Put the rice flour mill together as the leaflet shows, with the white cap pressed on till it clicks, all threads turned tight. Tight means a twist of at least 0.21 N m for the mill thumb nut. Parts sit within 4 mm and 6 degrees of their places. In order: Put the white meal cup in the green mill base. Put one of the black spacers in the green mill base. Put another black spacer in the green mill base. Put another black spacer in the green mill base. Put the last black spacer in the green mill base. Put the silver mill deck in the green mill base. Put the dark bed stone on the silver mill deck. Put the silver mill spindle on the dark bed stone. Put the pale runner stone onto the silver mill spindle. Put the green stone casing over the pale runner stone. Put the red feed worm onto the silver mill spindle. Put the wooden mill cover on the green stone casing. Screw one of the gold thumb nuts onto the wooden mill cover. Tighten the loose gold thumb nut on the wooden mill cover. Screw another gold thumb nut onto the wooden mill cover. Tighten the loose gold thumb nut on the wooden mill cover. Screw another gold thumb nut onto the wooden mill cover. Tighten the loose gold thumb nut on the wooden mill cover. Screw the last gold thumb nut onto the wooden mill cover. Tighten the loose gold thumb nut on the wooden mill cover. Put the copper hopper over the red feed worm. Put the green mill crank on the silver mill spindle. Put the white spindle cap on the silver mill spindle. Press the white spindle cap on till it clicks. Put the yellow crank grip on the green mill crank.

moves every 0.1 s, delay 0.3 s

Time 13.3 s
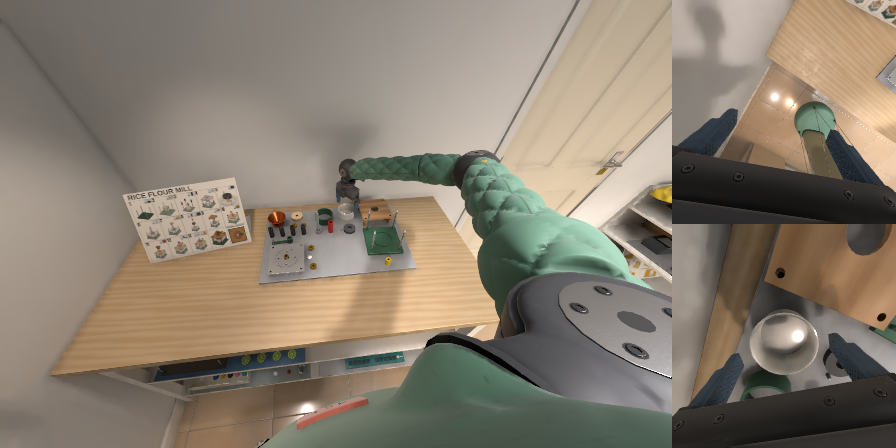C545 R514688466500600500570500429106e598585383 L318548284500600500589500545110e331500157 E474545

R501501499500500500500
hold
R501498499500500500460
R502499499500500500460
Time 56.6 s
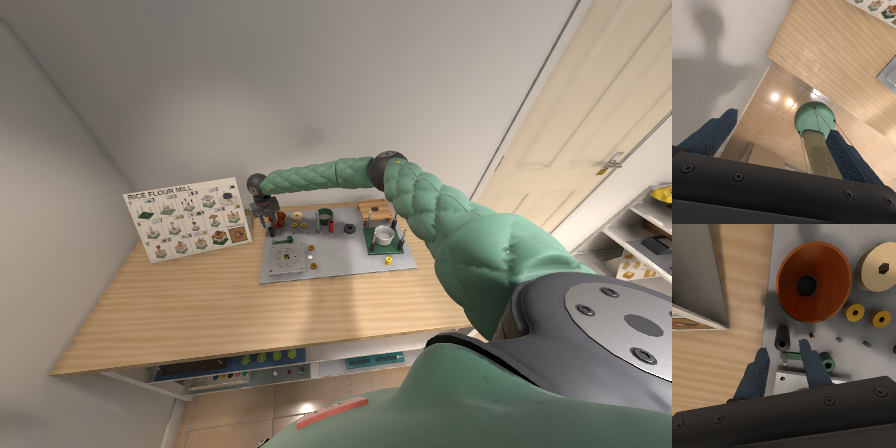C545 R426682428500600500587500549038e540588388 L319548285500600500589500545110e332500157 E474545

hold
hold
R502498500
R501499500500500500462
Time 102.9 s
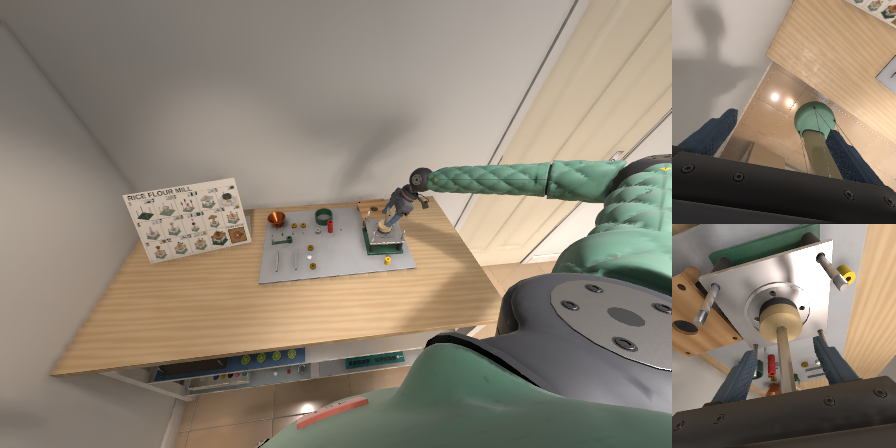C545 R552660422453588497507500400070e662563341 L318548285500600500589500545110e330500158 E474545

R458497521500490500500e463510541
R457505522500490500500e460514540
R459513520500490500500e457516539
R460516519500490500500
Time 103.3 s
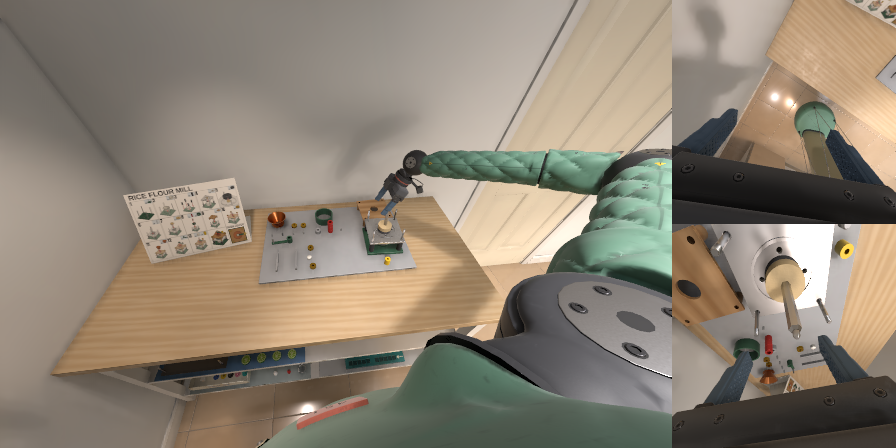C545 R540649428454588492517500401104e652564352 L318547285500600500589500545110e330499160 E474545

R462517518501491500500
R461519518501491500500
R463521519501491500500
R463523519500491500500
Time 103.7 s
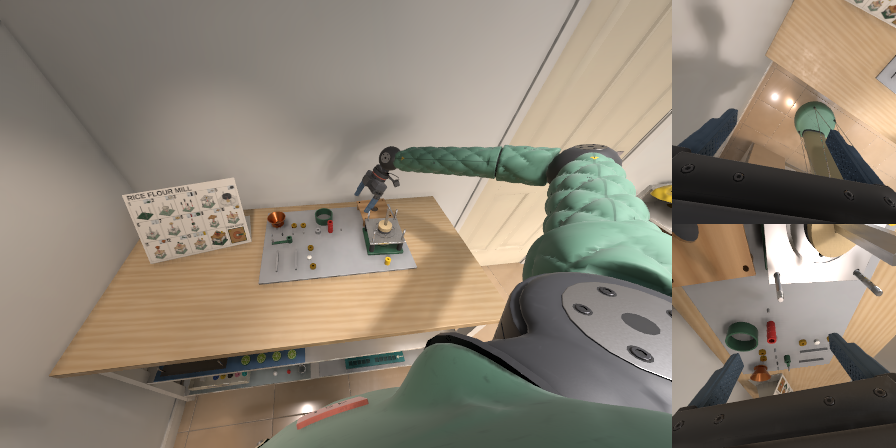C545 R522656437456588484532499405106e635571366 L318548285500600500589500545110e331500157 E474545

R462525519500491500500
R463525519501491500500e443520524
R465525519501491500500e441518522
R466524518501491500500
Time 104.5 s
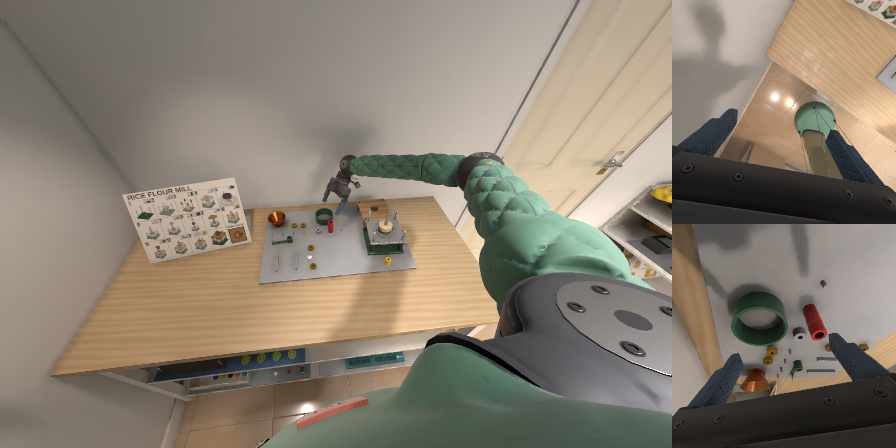C545 R490678454462588473557500418106e593587383 L318548284500600500589500545110e331500157 E474545

R502498500
hold
R501501499
R501511500
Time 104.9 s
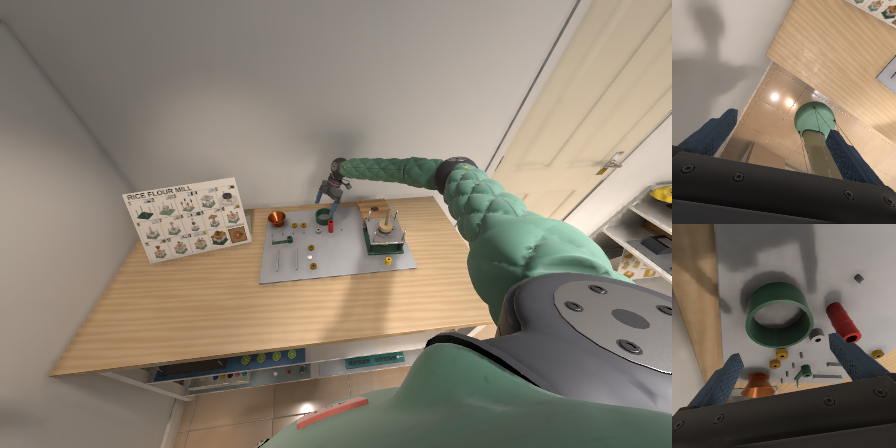C545 R485682456463589472560500420106e588589384 L319548284500600500589500545110e332500157 E474545

R500521500
R501524500
R502521500
R502514499
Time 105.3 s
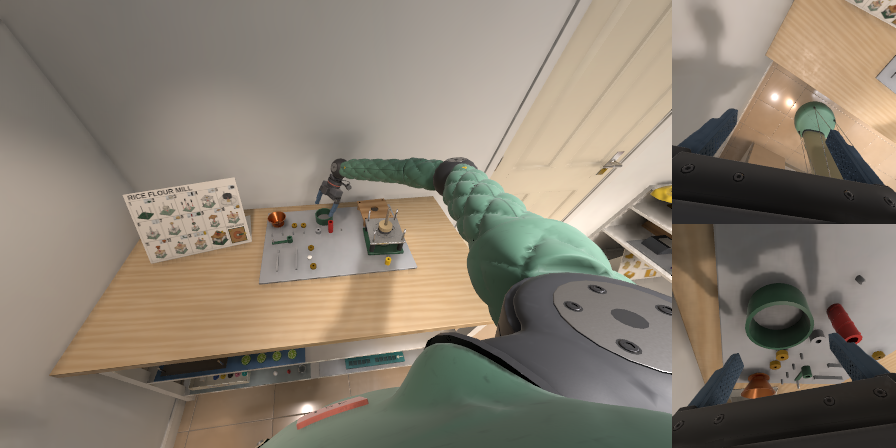C545 R484686457463589472560500420106e585592385 L318548284500600500589500545110e331500157 E474545

R501507499
hold
R502499499
R502499499500500500460
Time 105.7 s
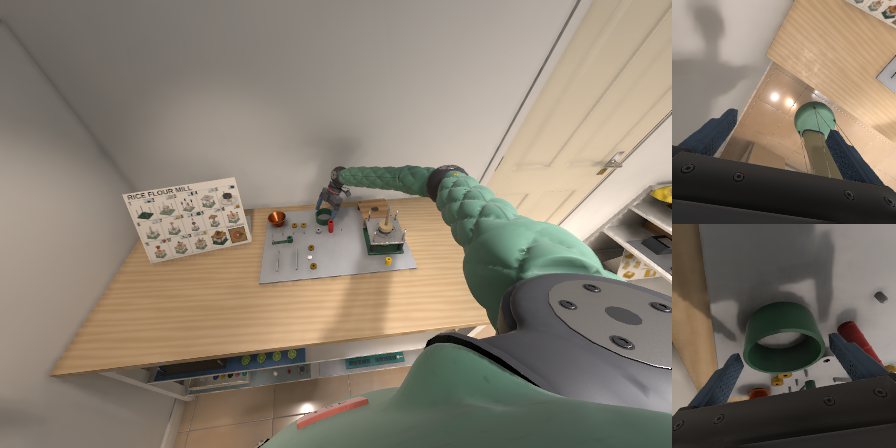C545 R484694457463588472560500420106e583596384 L319548284500600500589500545110e331500157 E474545

R502499499500500500460
R501499499500500500460
R501499500500500500490
R501497500500500500490
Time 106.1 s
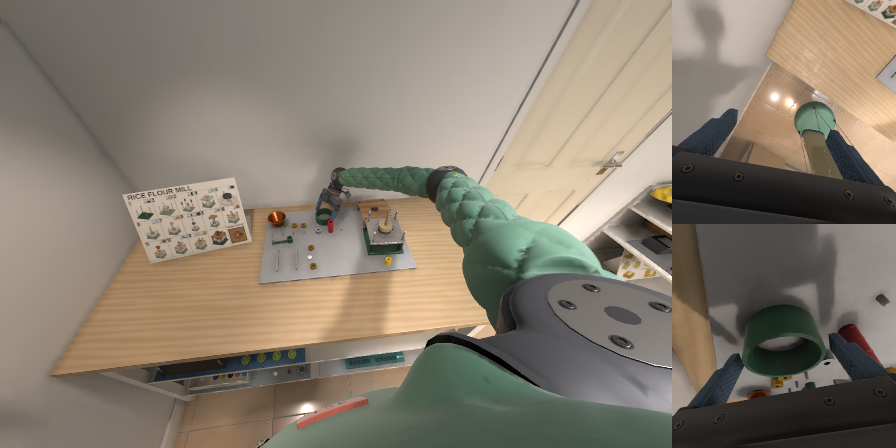C545 R484694457463589472560500420093e583596384 L319548284500600500589500545110e331500157 E474545

R502489499500500500490
R503478498
R510464495
R518454490e522479501
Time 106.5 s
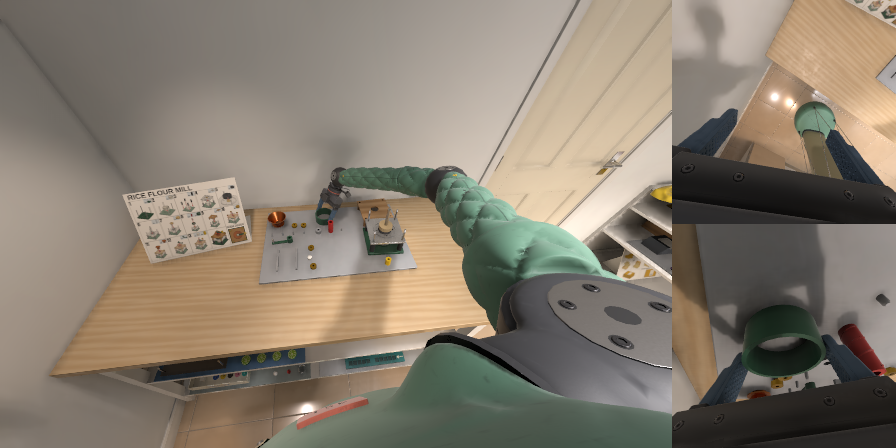C545 R484693456463589472560500420089e584595384 L319548284500600500589500545110e331500157 E474545

R526453487e530477497
R531456484e533479494
R535458482e535482491
R537460481e536483488
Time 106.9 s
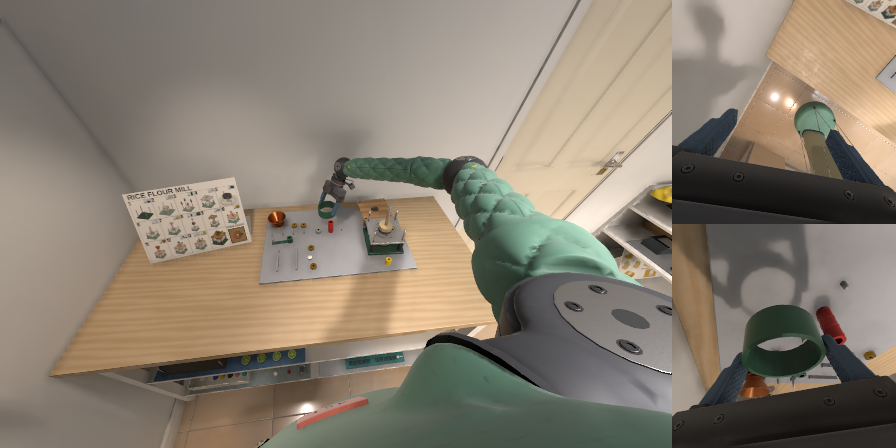C545 R491676453463589472560500420089e597585383 L319548284500600500589500545110e331501157 E474545

R538464480e535483487
R539466479e535483485
R541467478
R542467477
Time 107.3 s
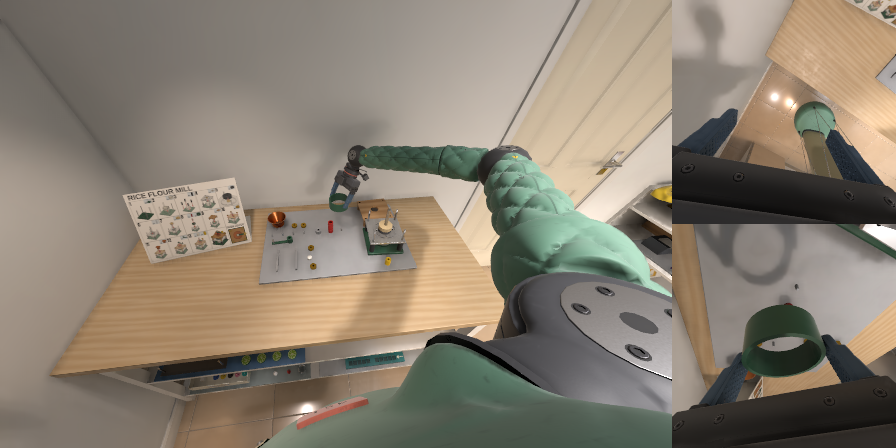C545 R506659445463589472560500420089e616576377 L318548284500600500589500545110e331500157 E474545

R544470476
R544472477
R545474476
R545477476
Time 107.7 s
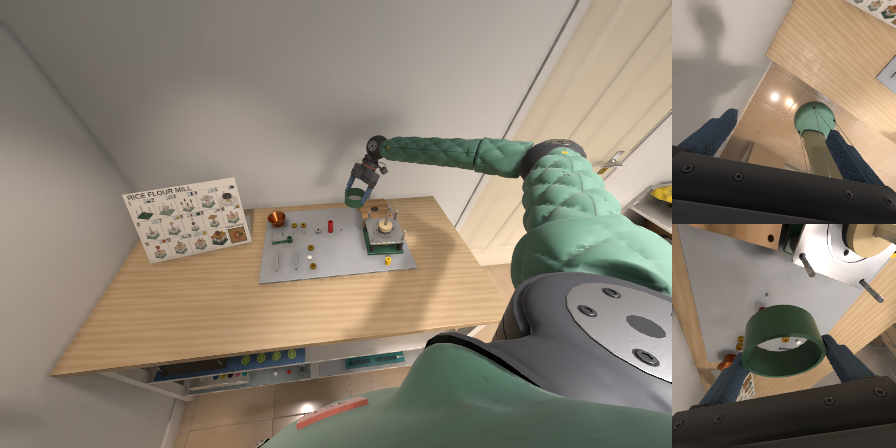C545 R524646436463589472560500420089e635568366 L318548284500600500589500545110e331500157 E474545

R546483475
R544490476
R532501482
R518509490
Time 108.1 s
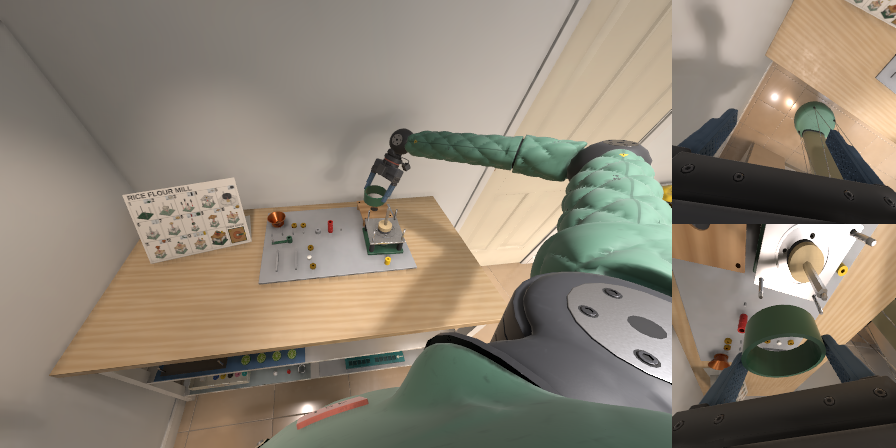C545 R543637426463589472560500420089e652563352 L318548285500600500589500545110e330500158 E474545

R507508496
R502502499
R500499499
hold
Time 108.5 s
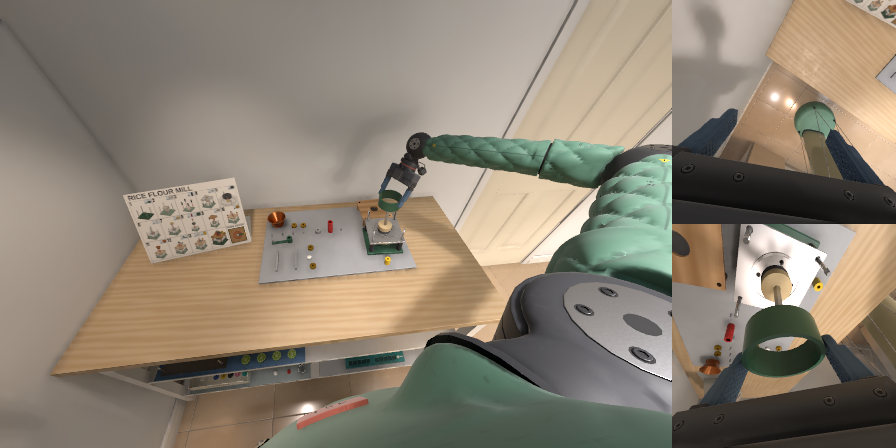C545 R552639421463588472560500420089e657562346 L318548285500600500589500545110e330500159 E474545

R500499497
R500506497e494500507
R500515497
R500525499
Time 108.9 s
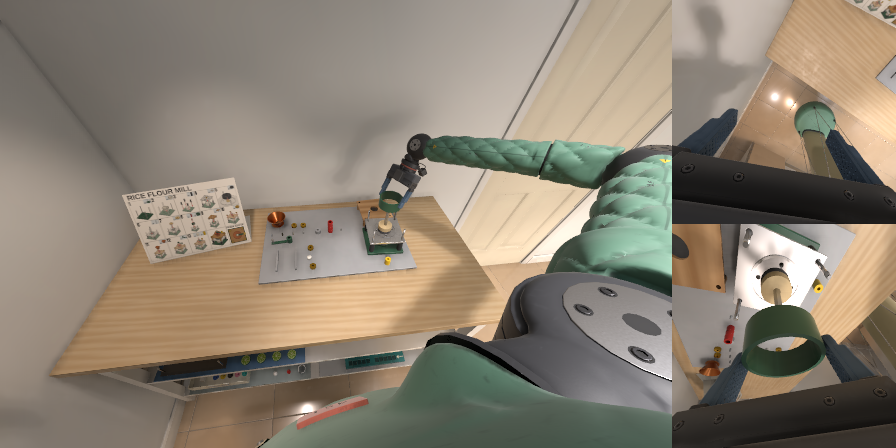C545 R553640421463588472560500420089e658562346 L318548285500600500589500545110e330500158 E474545

R500533499
R499535499
R500535499
R501534499
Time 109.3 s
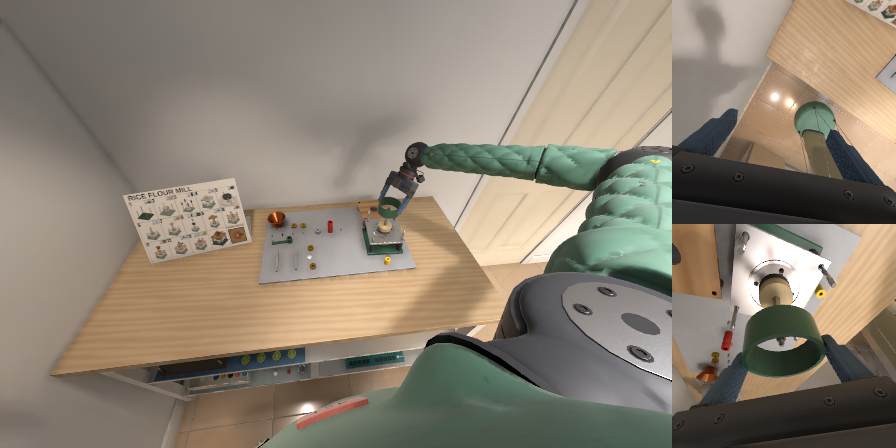C545 R553651421463588472560500420089e656564348 L318548285500600500589500545110e330500159 E474545

R500533498
R500527499
R500520499e490506510
R500509499
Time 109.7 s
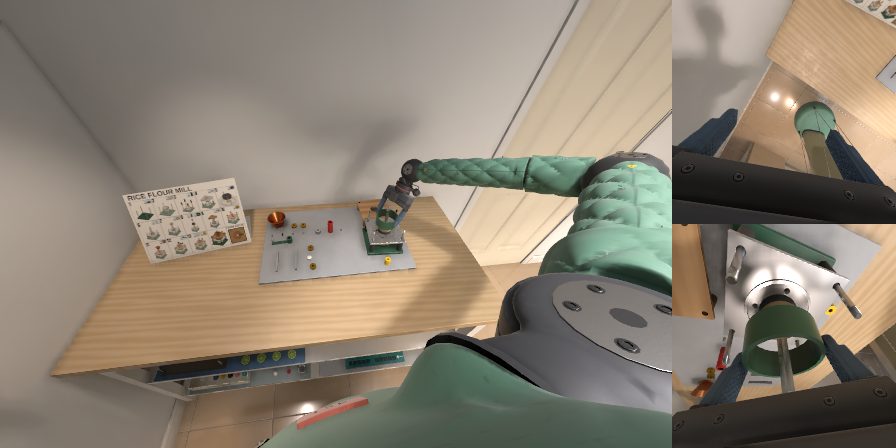C545 R552667421463588472560500420089e653569350 L318548285500600500589500545110e330500158 E474545

hold
hold
hold
R500499498
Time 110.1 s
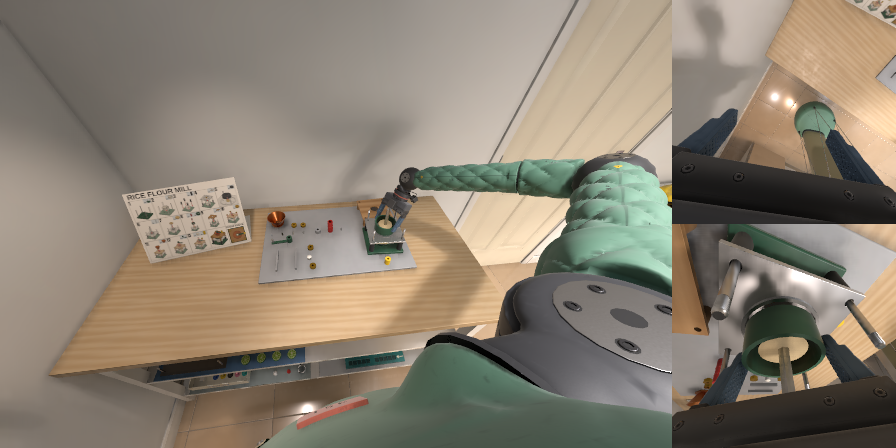C545 R553672421463588472560500420089e651569352 L318547285500600500589500545110e330500158 E474545

hold
R500500499
R500501499500500501500
R500502499
R501502499
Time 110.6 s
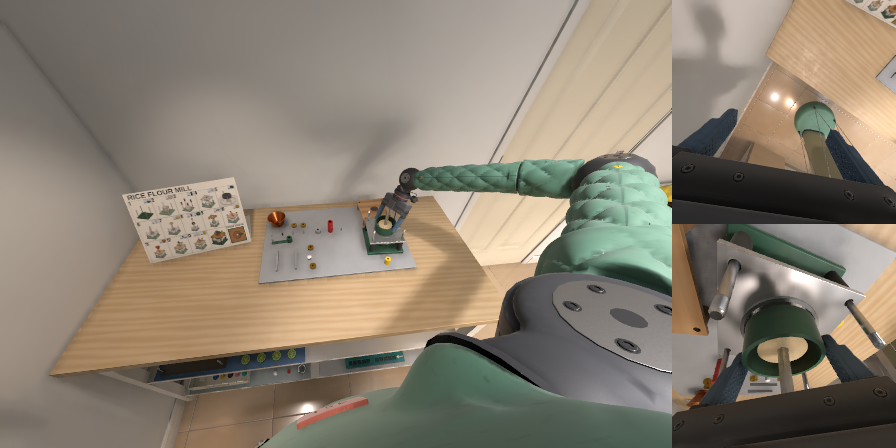C545 R552673421463589472560500420089e651569352 L318547285500600500589500545110e330500158 E474545

R500501498
R500499498
hold
hold
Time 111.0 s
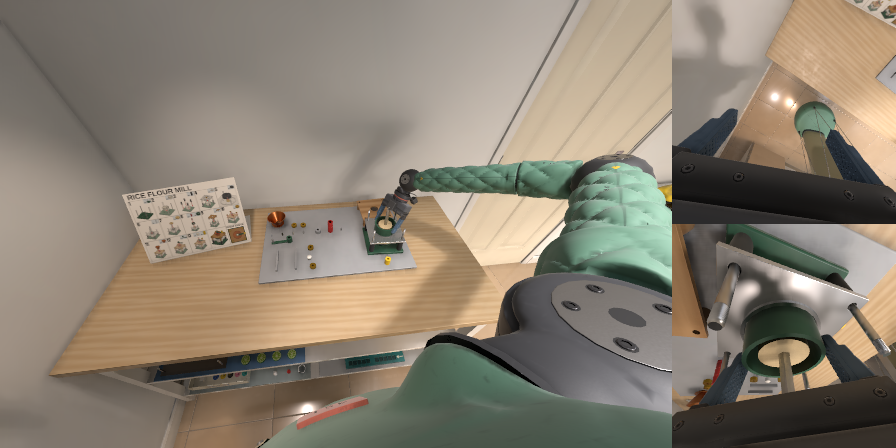C545 R553674421462588472560500420089e651570352 L318547285500600500589500545110e330500158 E474545

hold
hold
R500499499
hold
hold
R500500499500499500513
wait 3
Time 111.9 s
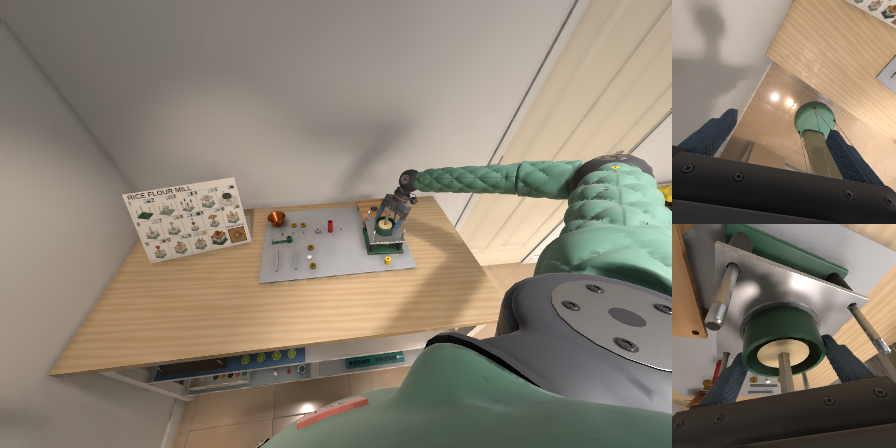C545 R552674421463588472561500421089e651570353 L318548285500600500589500545110e330500158 E474545

R501491499
R501478499
R500468499
R500464499
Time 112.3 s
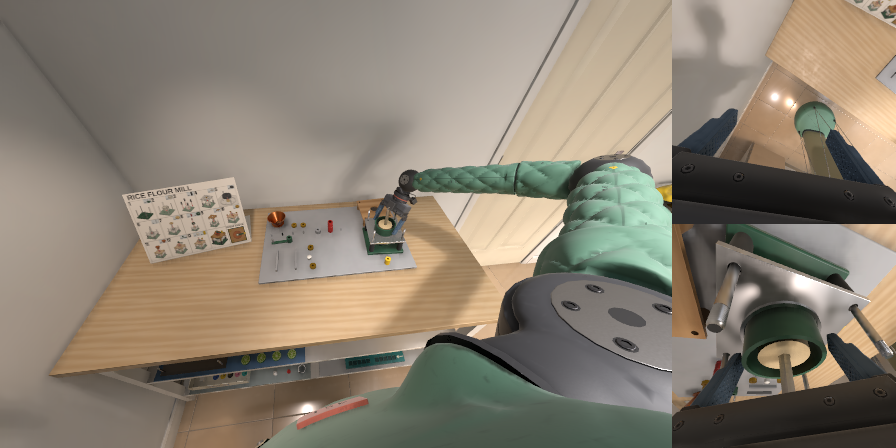C545 R553674421463588471561500421102e651570352 L318547285500600500589500545110e330500158 E474545

R500464499
R500464499
R500463499
R501464499
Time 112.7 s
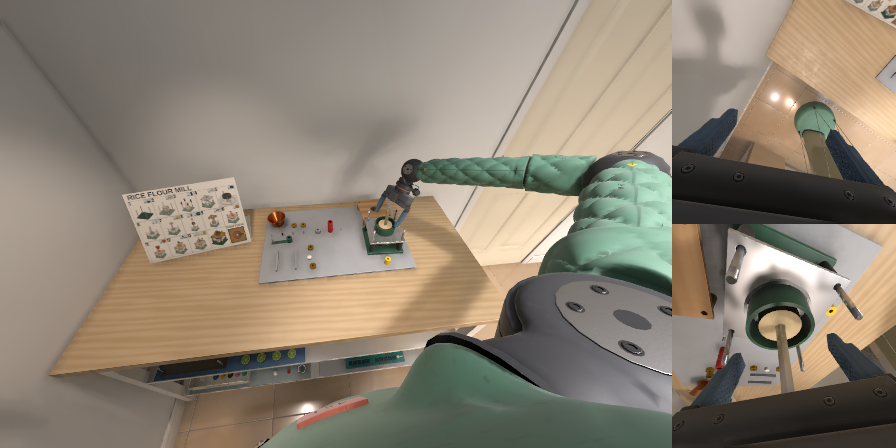C545 R553660421463588472561500421102e654566349 L318547285500600500589500545110e330500158 E474545

R492470502501500499500
R477479505503500496500e485497517
R465493508505500493460
R459509511506500492460
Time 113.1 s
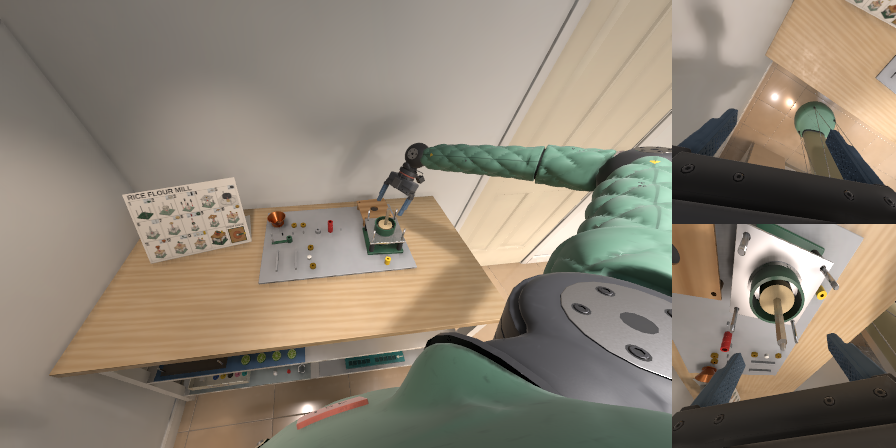C545 R551645421463589472561500421102e656563348 L318547285500600500589500545110e330500159 E474545

R456521511506500492460
R457525511506500492460
R458527511507500492473
R459528510507500492500e456511532
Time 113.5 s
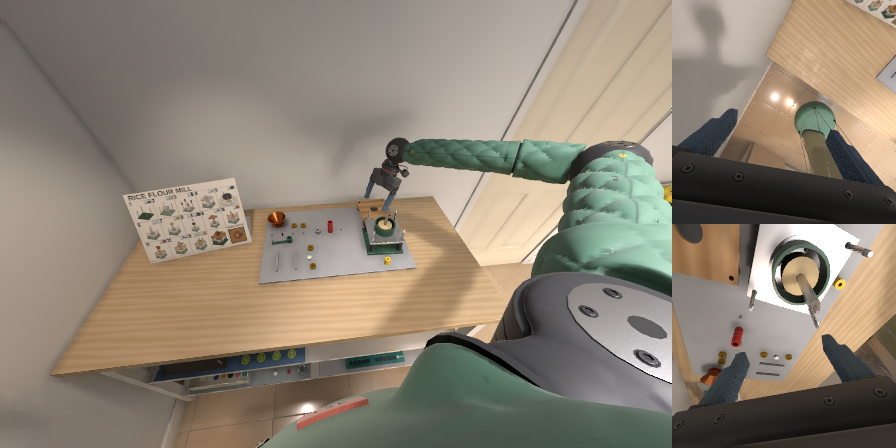C545 R534648426473594479561500421069e644566359 L318548285500600500589500545110e330500159 E474545

R461529509506500493500
R462528510506500493500
R461530510507500492500
R460531510507500492500
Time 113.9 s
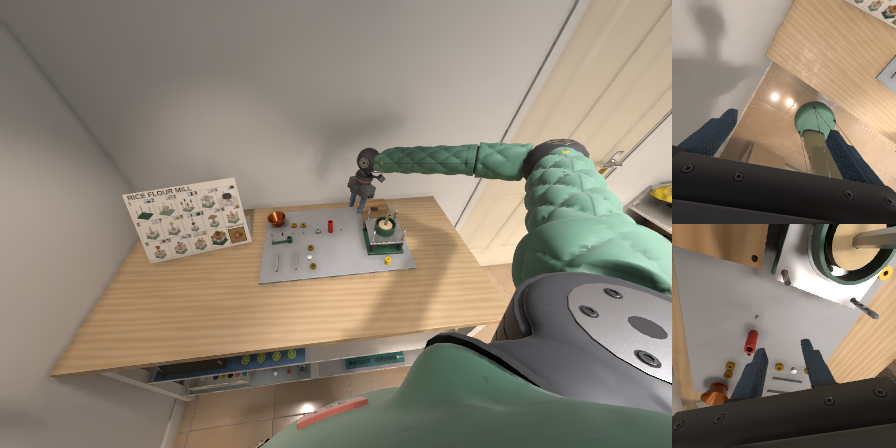C545 R516661431485598488561500421042e627570371 L318548285500600500589500545110e331500158 E474545

R465528510506500494500
R469526508505500494500
R479518505503500496500
R491506502502500498500
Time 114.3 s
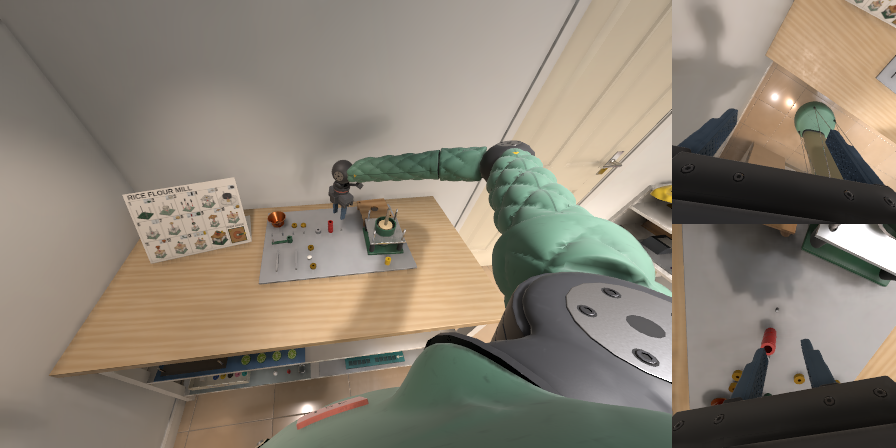C545 R500675435496600497561500421042e608577381 L318548285500600500589500545110e331500158 E474545

hold
R503498499
hold
hold
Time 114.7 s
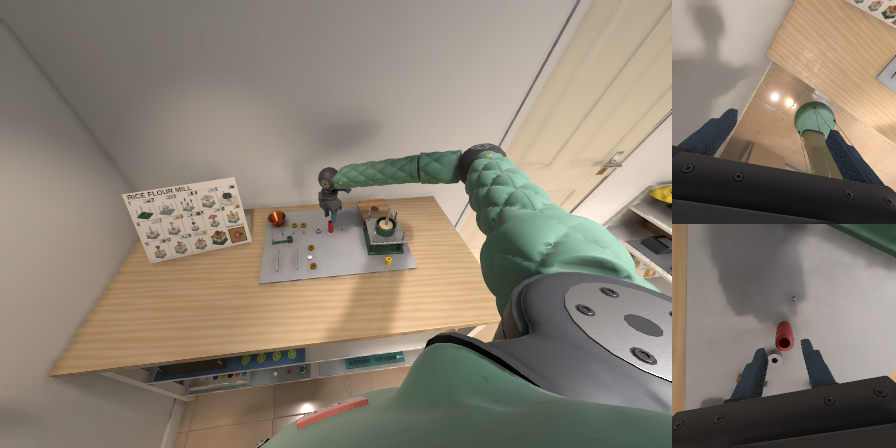C545 R494679437500600500561500421042e601579383 L319548284500600500589500545110e332500157 E474545

hold
R501500501
hold
hold
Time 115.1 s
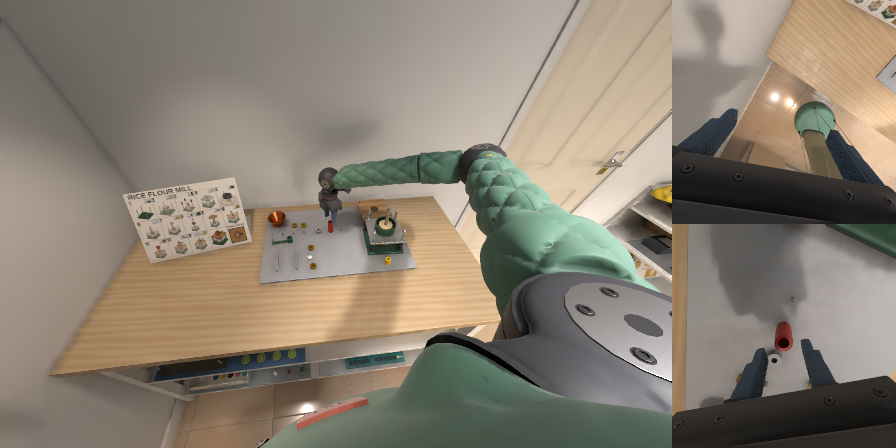C545 R494680437500600500561500421042e600579384 L318548285500600500589500545110e331500158 E474545

hold
R503508499
R503517499e489508502
R502520499
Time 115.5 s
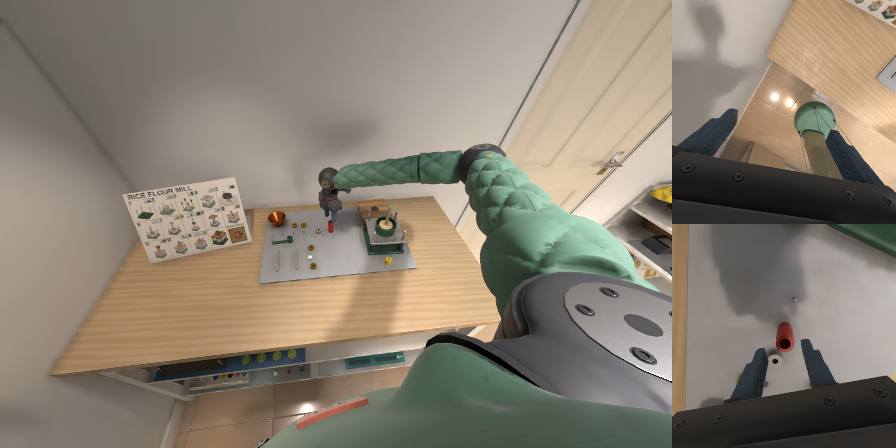C545 R494680437500600500561500421042e600579383 L319548284500600500589500545110e331500157 E474545

R501518500
R501513499
R501506499
hold
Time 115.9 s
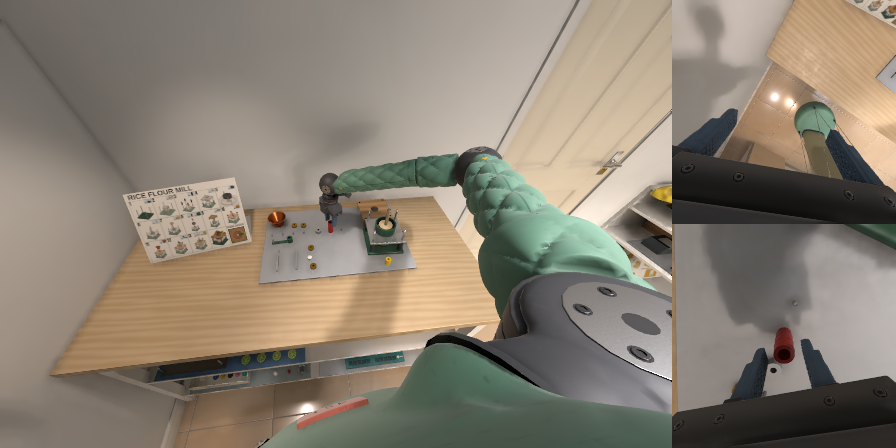C545 R494688437500600500561500421042e598582383 L318548285500600500589500545110e331500158 E474545

hold
R501498499500500501460
R501499500500500501460
R501499500500501500460
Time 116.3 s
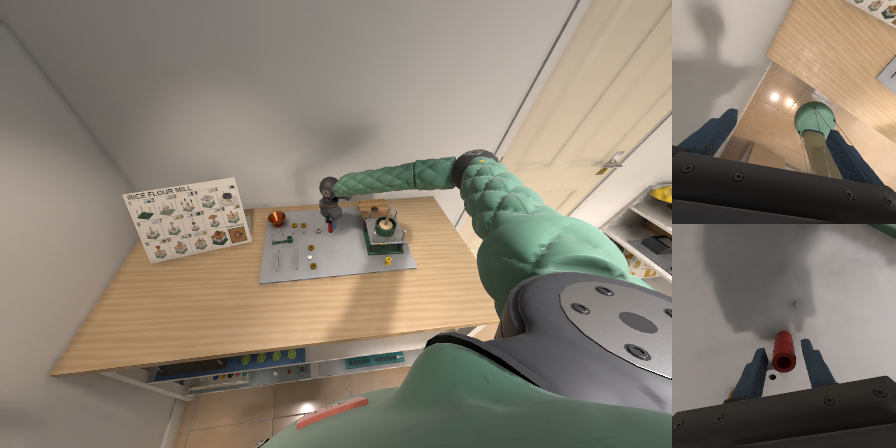C545 R494690437500600500561500421042e598583383 L318548284500600500589500545110e331500157 E474545

R501499499500500500468
R501499499500500500500
hold
R502498500
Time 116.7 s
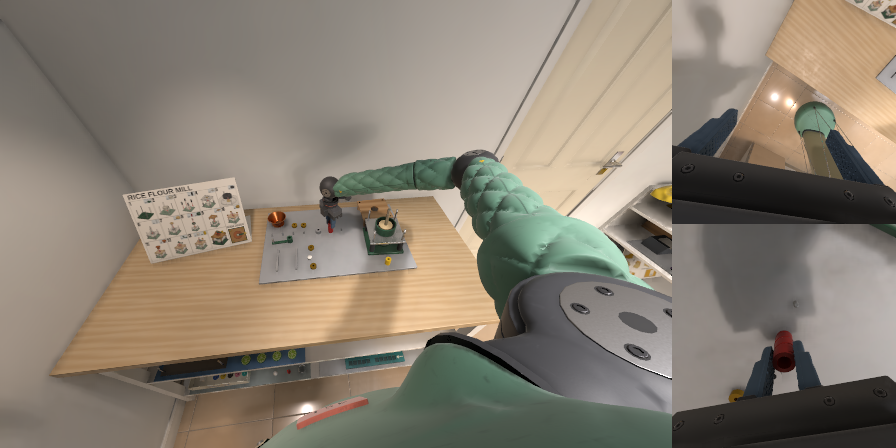C545 R494690437500600500561500421023e598583383 L318548285500600500589500545110e331500157 E474545

R502491500
R502481499
R505469498
R510461496
R520455495
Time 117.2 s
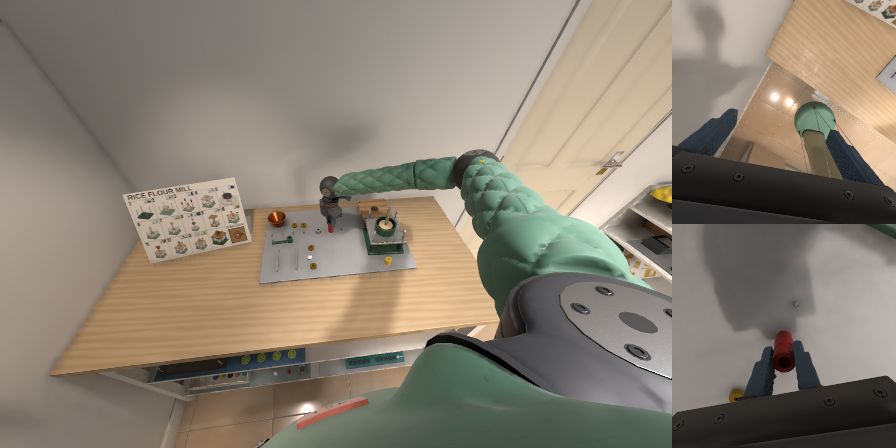C545 R494688437500600500561500420023e599582383 L318548284500600500589500545110e331500157 E474545

R528454493e525480493
R534457491500501500500e529479490
R537461490e529483488
R539463490499501500500e531486485
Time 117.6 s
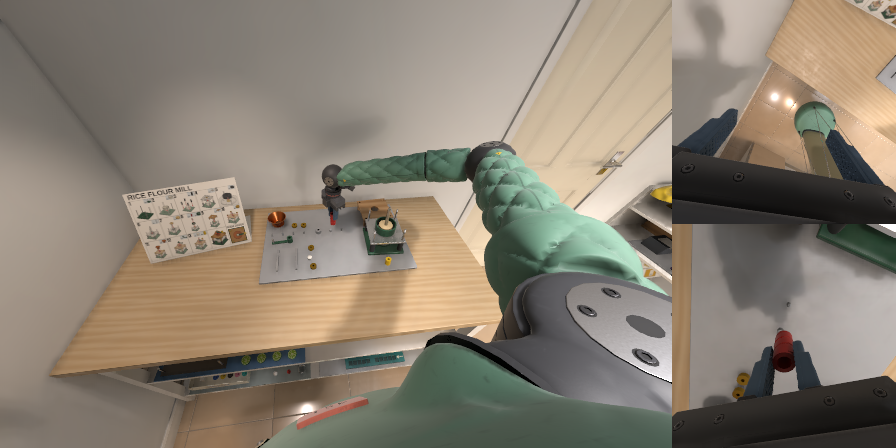C545 R500671435500600501561501420023e611573380 L319548284500600500589500545110e331500157 E474545

R541466489499501500500e532485483
R543467489500501500500
R544470488499502500500
R544471488
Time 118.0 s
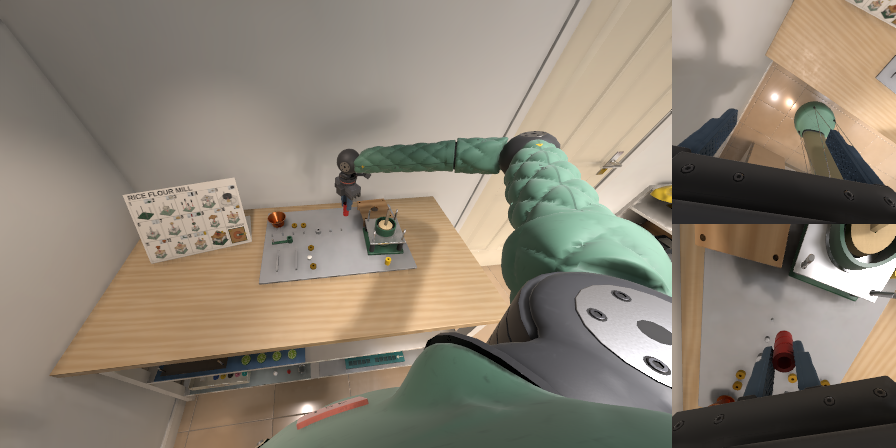C545 R516654431500600500559501420023e627565372 L318548285500600500589500545110e331500158 E474545

R546474487
R546476487500501500500
R546479487
R537490489500501499500
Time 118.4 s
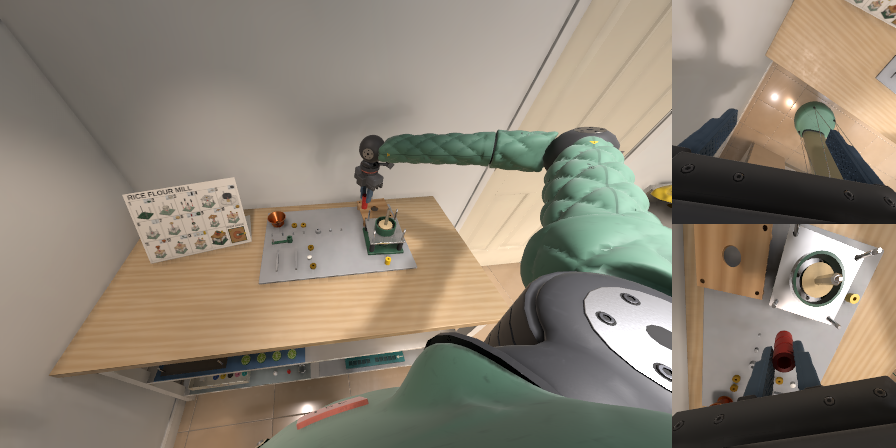C545 R535641427499600500558500418023e644560360 L318548285500600500589500545110e331500158 E474545

R527499493
R513501496
R504500499
hold
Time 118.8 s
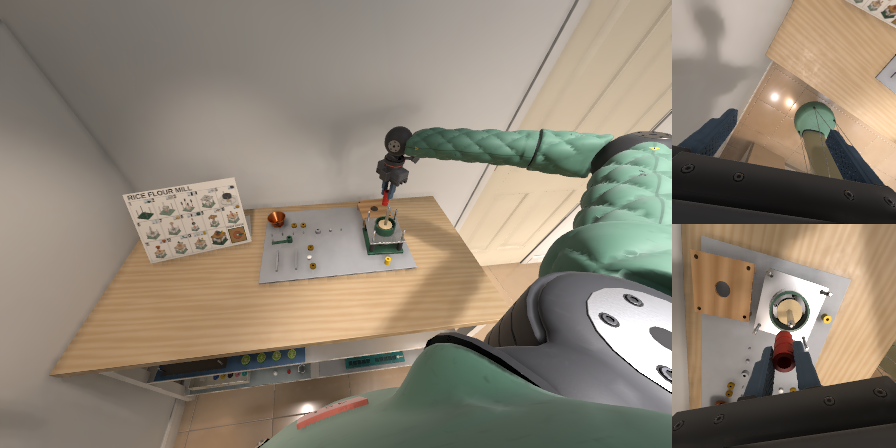C545 R552635422500600500557500418023e655558350 L318548285500600500589500545110e330500159 E474545

hold
hold
hold
R500497497
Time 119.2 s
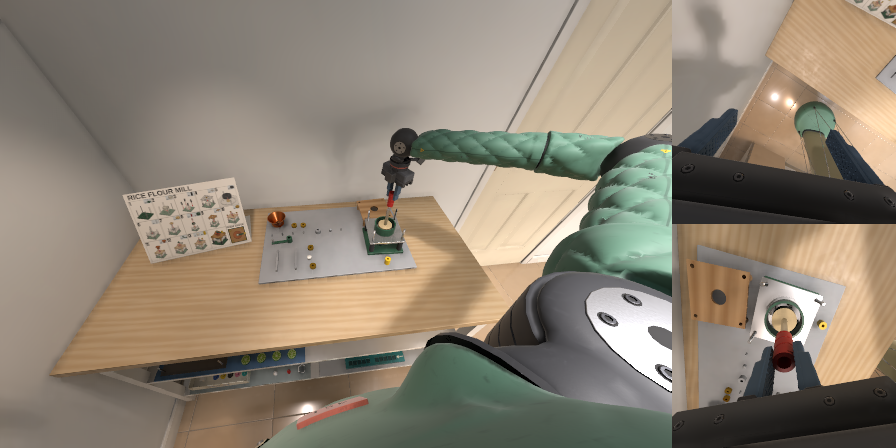C545 R554636422500600500557500418023e656558348 L318548285500600500589500545110e330500158 E474545

R500497497
hold
hold
R500503500
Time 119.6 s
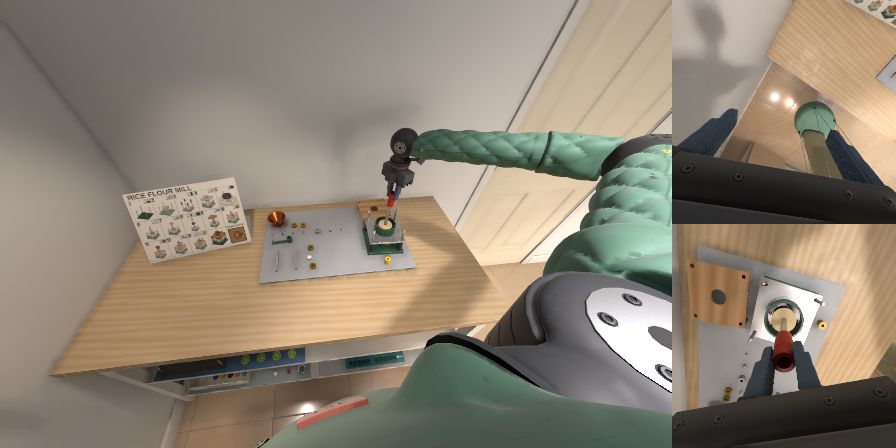C545 R554635422500600500557500418023e656558348 L318548285500600500589500545110e330500158 E474545

R500507500
R500509499
R500509499
R500509499
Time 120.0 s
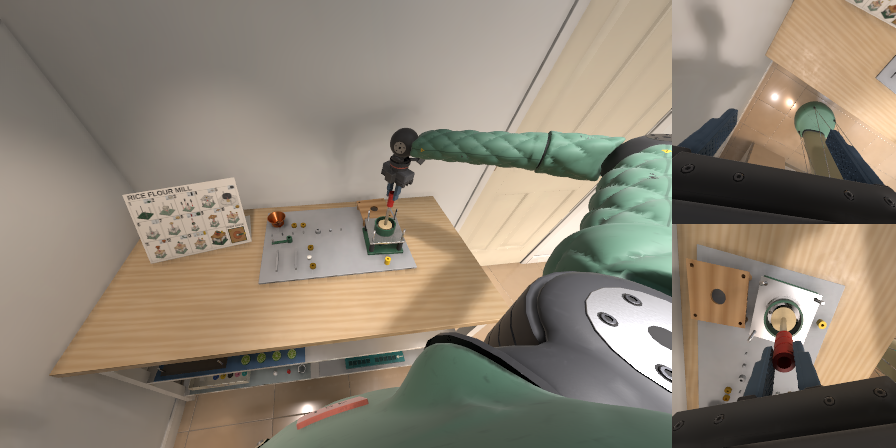C545 R554636422500600500557500418023e655558349 L318548285500600500589500545110e330500158 E474545

R501508498
R501505498
hold
hold
